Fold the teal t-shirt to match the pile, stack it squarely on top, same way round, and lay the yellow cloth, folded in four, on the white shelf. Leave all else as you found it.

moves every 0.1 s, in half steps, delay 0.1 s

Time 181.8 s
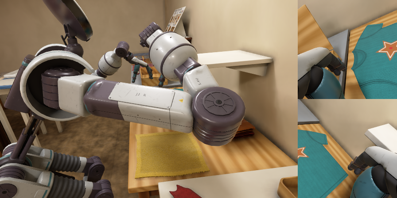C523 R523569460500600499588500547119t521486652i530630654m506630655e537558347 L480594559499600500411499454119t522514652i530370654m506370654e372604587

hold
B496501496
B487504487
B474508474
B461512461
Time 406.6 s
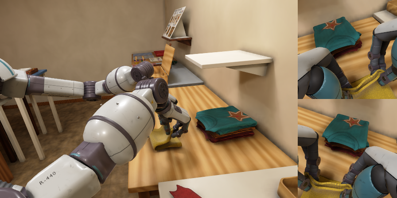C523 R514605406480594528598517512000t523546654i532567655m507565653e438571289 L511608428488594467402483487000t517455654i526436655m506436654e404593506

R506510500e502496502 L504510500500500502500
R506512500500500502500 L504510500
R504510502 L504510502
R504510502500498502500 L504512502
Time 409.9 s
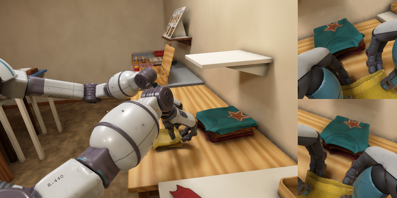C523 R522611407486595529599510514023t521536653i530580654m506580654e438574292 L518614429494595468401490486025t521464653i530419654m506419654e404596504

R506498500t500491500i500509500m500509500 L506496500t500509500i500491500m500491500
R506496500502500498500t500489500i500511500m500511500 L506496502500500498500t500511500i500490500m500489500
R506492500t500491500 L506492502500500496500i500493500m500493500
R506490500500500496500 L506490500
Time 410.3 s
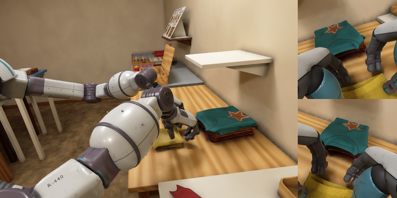C523 R523611407488595529599508514043t521526653i530590654m506590654e438574292 L519613429497595469401492486045t521474653i530409655m506409654e404596504

R508488500 L506490500502498496500
R506488500500500496500 L506488502
R506486500500500496500 L504486502500500496500
R504484500502500496500e502488496 L504484500
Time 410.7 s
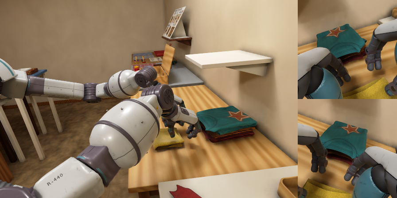C523 R524608407491595529599505514049t521523653i530593654m506593654e438573292 L521611429499595469401495485049t521477653i530407655m506407654e404595503

R502482500502500496500 L502484500500500496500
R500482498 L500482502
R498482498500500498500 L498480502500502498500e500486510
R498480498500502498500 L498480502500502498500
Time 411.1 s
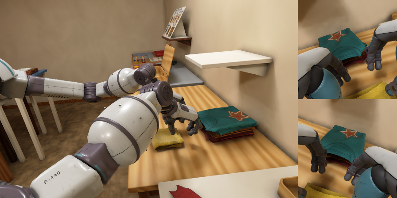C523 R525604407493595530599503514049t521523653i530593654m506593654e439571291 L521607429501595469401497486049t521477653i530407655m506407654e404594504

R498478498500502498500 L498478502502502498500
R496478498500500498500 L496480502500502498500
R496480496500500498500 L494480502500500498500
R496482496 L494482502500500498500
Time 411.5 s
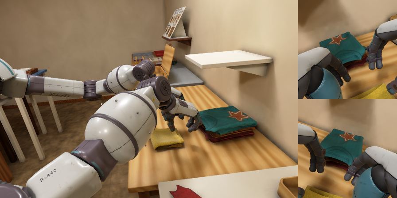C523 R524600406495595530599501513049t521523653i530593654m506593654e439570290 L521603430502595469401498487049t521477653i530407655m506407654e405591505

R494484498500500498500 L496482502
R494486498 L496486502500502498500
L496492500
L498498500500500500500
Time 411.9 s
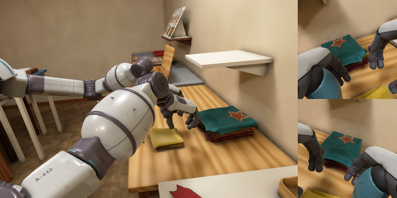C523 R523596406496595530599500513049t521523653i530593654m506593654e438568289 L519599430504595470401500488049t521477653i530407655m506407654e404591506

R500500500
hold
hold
L494496502500500498500
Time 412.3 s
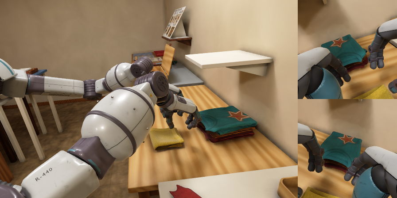C523 R523596406496595530599500513049t521523653i530593654m506593654e438568288 L519599430504595470401500488049t521477653i530407655m506407654e404591507

Rt500501500i500499500m500499500 L488494504
R500500500500502500500 L484494506500500496500t500501500i500499500m500498500
Rt500503500 L482494506502502494500t500500499m500499500
L478492504502502494500t500503500i500497500m500497500
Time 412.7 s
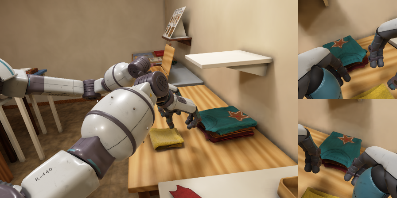C523 R523596406496595530599500512048t521524653i530592654m506592654e438568289 L517598431506595470401503488050t521477653i530407655m506406654e403591508

R498500500t501506500i500497500m500499500 L478492504500502496500t500501500i500499500m500499500
Rt500502500i500498500m500498500 L476494504500500494500t500503500i500497500m500497500
R498502500t500503500i500498500 L474494504500500494500t500501500i500499500m500499500
Rt500499500m500499500 L472494504500502494500t500504500i500497500m500497500
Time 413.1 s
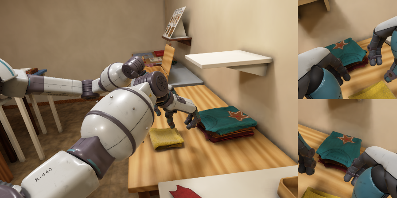C523 R523596406496595530599500512042t522528653i530590654m506591654e438568288 L513596432510595470401507489054t521479653i530405655m506404654e399592512

R498502500t500501500i500497500m500497500 L472494504500502494500t500501500i500499500m500499500
Rt500503500i500499500m500499500 L470496502500502492500t500504500i500497500m500497500
R498502500t500501500 L468498502500502492500t500501500i500499500m500499500e474500524
R498502500t500502500i500498500m500497500 L468498502502502494500t500504500i500496500m500497500
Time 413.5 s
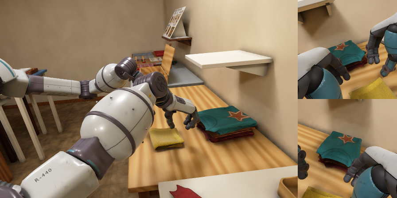C523 R523597406496595530599500512038t522529653i530588654m506588654e438569288 L506595433515594471401513490060t521482653i530402655m506401655e393594516

R496502500498500500500t500503499m500499500 L466496500502502492500t500501500i500499500m500499500
R496502498t499500500i500500501 L464498500500502492500t500503500i500496500m500497500
R496502500t500502500i500498500m500498500 L462500498500502492500i500498500
R496504500t500504499i500497499 L462500498502500488500
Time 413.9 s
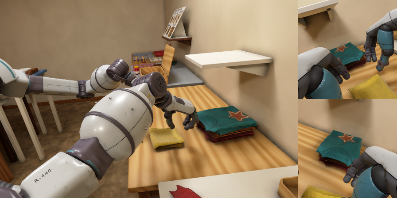C523 R522597406496596529599500512036t521531653i530587655m506587654e438569288 L498594433521593471402519491065t521485653i530399655m506399654e387594521

Rt500499500i500498500m500499500 L458504494504498484500
R496504500t500499500 L456506492504498480500
Rt500505499i500496499m500498499 L454510492504500478500
R496504502498500500500t500499500i500499500m500499500e500492500 L452512490504500478500e450518520
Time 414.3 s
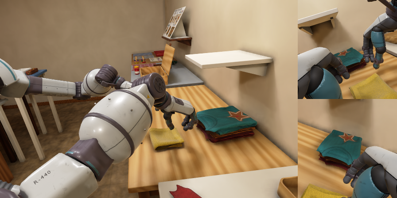C523 R521598406496596529599500512033t521532653i530585655m506586654e438569288 L491595432532591474405530491067t521486653i530398655m506398654e379598526

R494504504496500500500t500501500i500498500 L450514490506498478500e450520516
R494504506494500498500t500504499i500496499m500498500 L450514488506498476500e450526512
R494504506494500498500t500498501i500501500m500501500 L452518486506498476500e452530508
R492506510494498498500t500498501m500499500 L452518486504500478500
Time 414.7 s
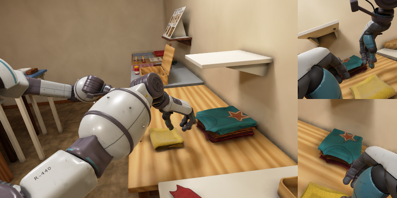C523 R520599406497596526599499512026t522535652i530580654m506584654e438568288 L479597430550584478413549492067t521486653i530398655m506398654e368602529

R492506510494498498500 L454518486504500478500
R490508512494500500500 L456518486506498476500
R490506514494500500500 L456520484506496476500
R490508516494498498500 L458522482506496476500e456544486
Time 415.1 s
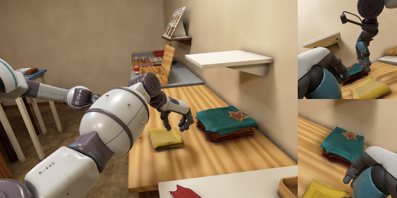C523 R518600408498598522599499513031t521532653i530584654m506583654e439568290 L470601427564575482423564493067t521486653i530398655m506398654e357610529

R490508514494498498500 L460522482506494476500e456546482
R490510512494498500500 L460524480506494476500e454550474
R490508512494498500500 L462526476506494476500e452552470
R492510512494500498500 L464526476506494476500e454552468
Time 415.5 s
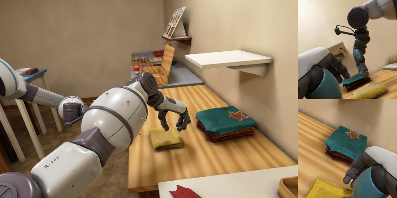C523 R516602411498598518599499514031t521532653i530584654m506583654e440567293 L461605423577562487437577494067t521486653i530398655m506398654e347620526

R492510512494500498500 L466526478508494476500
R492510512494498498500 L470528478508494478500
R494508510 L474526480506496478500
R496510506496500500500 L476526482504496480500
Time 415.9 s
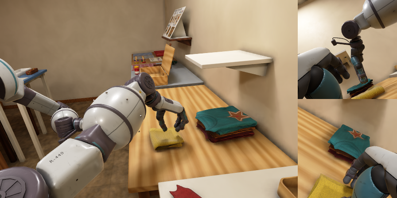C523 R514604414500599514599498515031t521532653i530584654m506583654e441567296 L455609418587548494451587495067t521486653i530398655m506398654e337631518

R496510506496500500500 L478526484504496482500
R496508506496500500500 L484524486504496486500
R496510506496500500500 L486520488502496490500
R498510504496500500500 L486520488502496492500e488512488
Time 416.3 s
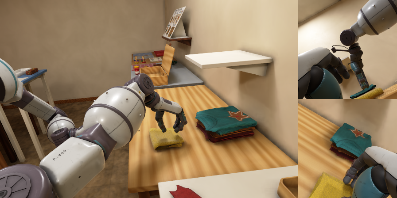C523 R513606414500599511599499515031t521532653i530584654m506583654e441568298 L450614415593537497462593497067t521486653i530398655m506398654e329637513

R498510504496500498500 L486520488502498492500e490510490
R498508504496500498500 L488520490502498492500
R496508504 L490520492502498492500
R498508502498500500500 L492518492500498492500
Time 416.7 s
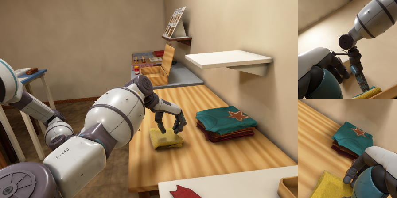C523 R513608415501600508599498515031t521532653i530584654m506583654e442568299 L448618413595532499468595497067t521486653i530398655m506398654e326640510

R498510502496500500500 L492516492500498494500
R500508502 L494516494502498494500
R500506502498500500500 L494514496502498494500
L496508496
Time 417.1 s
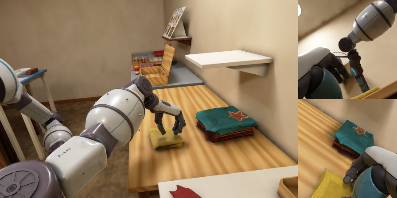C523 R513610416501600506599498515031t521532653i530584654m506583654e442568300 L446621411596526501474596498067t521486653i530398655m506398654e324642507

hold
R500500500
hold
hold
R498504500
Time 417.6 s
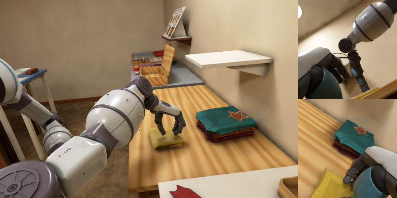C523 R513611416501600506599498515031t521532653i530584654m506583654e442569301 L445622411597526502474597498067t521486653i530398655m506398654e324643507

R496510500
R496514500
R496514500
R496514500
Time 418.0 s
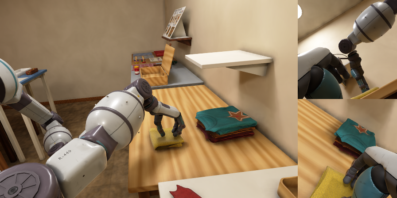C523 R512612416501600506599498515031t521532653i530584654m506583654e442570300 L445622411597526502474597498067t521486653i530398655m506398654e324643507

R496514500
R498512500
Rm500501500
hold
